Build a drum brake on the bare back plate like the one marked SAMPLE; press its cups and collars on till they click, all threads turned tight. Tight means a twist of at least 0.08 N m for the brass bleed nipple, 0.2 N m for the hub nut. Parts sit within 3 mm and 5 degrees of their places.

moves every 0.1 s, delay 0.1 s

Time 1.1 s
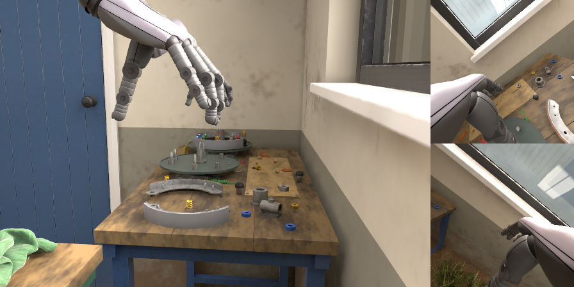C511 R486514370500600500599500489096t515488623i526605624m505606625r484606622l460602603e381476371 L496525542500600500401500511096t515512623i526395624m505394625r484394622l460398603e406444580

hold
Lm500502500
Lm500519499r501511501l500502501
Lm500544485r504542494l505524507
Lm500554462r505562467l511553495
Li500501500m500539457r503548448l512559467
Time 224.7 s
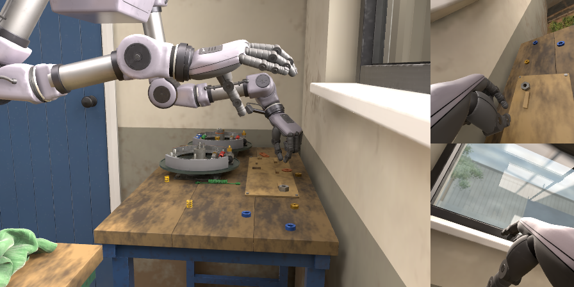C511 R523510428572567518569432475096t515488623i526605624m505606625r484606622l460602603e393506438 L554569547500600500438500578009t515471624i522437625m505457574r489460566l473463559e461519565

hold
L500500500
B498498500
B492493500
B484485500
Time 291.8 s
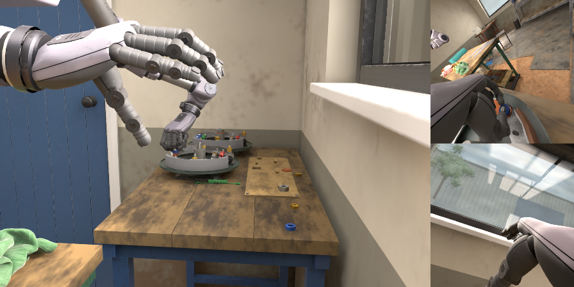C511 R490510358572567519569432475096t515488623i526605624m505606625r484606622l460602603e360506367 L467571581500600502570499571004t516468605i522441607m505456574r489460566l473462559e430487552

Lt503476490i498521489m500500497r500500497l500500497
L497514491t503475489i498520489m500500497r500500497
Lt503476490i498519490m500500497r500500497l500500498
Lt503477491i498518490m500500497r500500497l500500498
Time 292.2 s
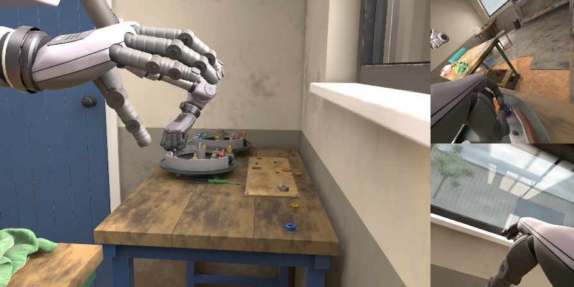C511 R490510357572567519569432475096t515488623i526605624m505606625r484606622l460602603e360506367 L467572581500600502570499571001t516466604i522443605m505456570r489460562l473462556e430487552

Lt503479492i499517492m500500497r500499497l500500498
L499502497499500500500t501489496i499509496m500500499r500500499l500500499
L499503498498500500500t500500499i500501500m500500502r500500502l500500501
L500497497t500501499i500499499
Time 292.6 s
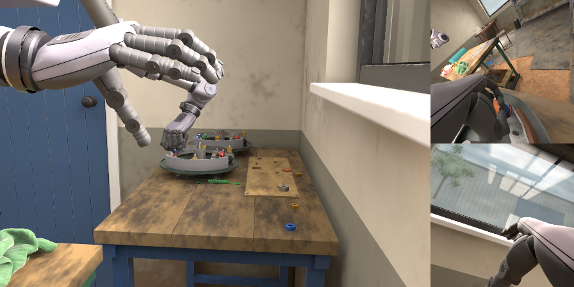C511 R490510357572567518569432475096t515488623i526605624m505606625r484606622l460602603e360506367 L467571581500600502570499571001t516466606i522444607m505456567r489460559l473462554e430487552

L503485493500498499500
L511476481502495499500t500502500i500497500l500500501
L522476464503491500500t500507502i501492502m500500502r500500502l500500502
L530484449503489500500t500509503i501489503m500500504r500500504l500500503
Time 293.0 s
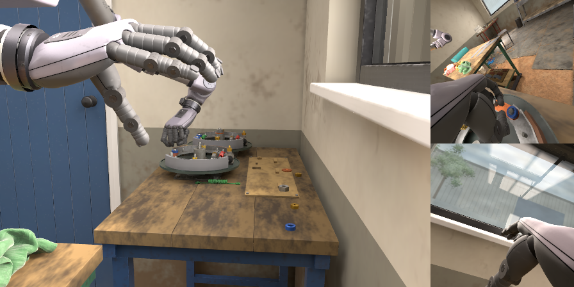C511 R490510357572567518569432475096t515488623i526605624m505606625r484606622l460602603e360506367 L470565576500600503567498575004t516468605i522441606m505456570r489460561l473462556e425480558

L534490442503487499500t500507503i501491503l500500503
L535493441503486499500
L536495442502486499500t499502501i500498501m500500501r500500501
L535497443502486498500m500500501r500500501l500500501
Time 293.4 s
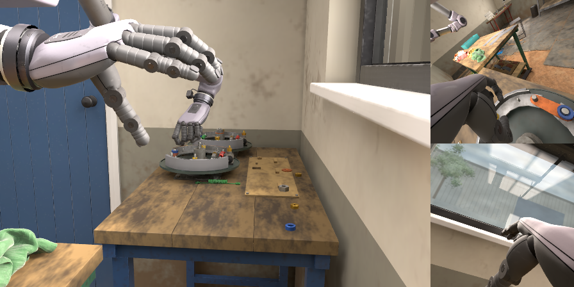C511 R490510357572567518569432475096t515488623i526605624m505606625r484606622l460602603e360506367 L483560552500600508552493585017t516476608i523431609m505456573r489460565l473462559e426486553

L535499444502486498500t500501500
L535500444501486498500
L535501443500487499500
L535502444500487499500
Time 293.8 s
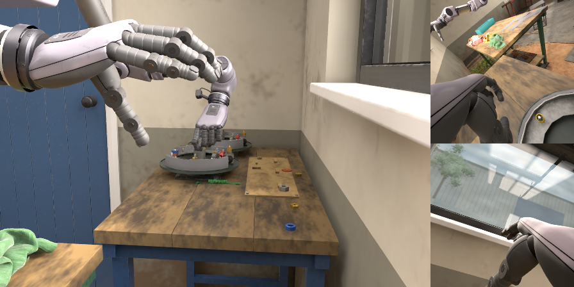C511 R490510357572567518569432475096t515488623i526605624m505606625r484606622l460602603e360506367 L498560529500599511534490594018t516477608i523431609m505456574r489460566l473462560e432500539

L535503443500486498500
L534503445500486498500
L534504444500486498500
L535505443499486498500
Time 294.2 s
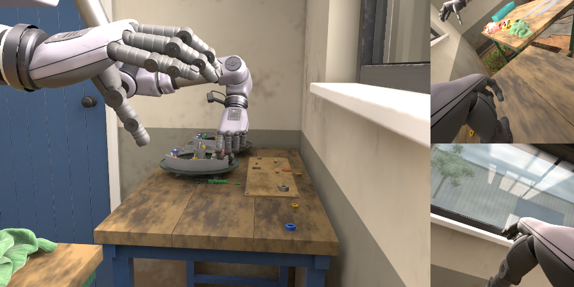C511 R490510357572567518569432475096t515488623i526605624m505606625r484606622l460602603e360506367 L512561506500599511514490598019t516477608i523431609m505456574r489460566l473462560e441511517

L534506444498487498500
L534507445497487498500
L534509446497487498500
L534511446496486498500
